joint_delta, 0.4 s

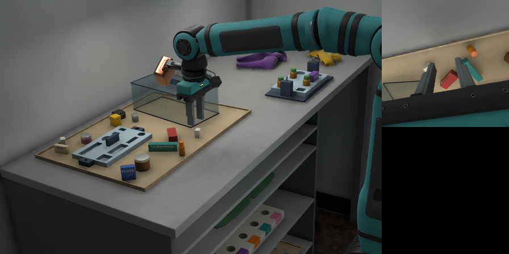R joints 4 -7 108 -1 77 0, 587 -45 100, 3 -2 -100, 8 100 -2, 37. Base. Camera -153 1224 735, 47 -78 -41, -87 -49 -6

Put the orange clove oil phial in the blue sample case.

R434521508506485565500 B500500500
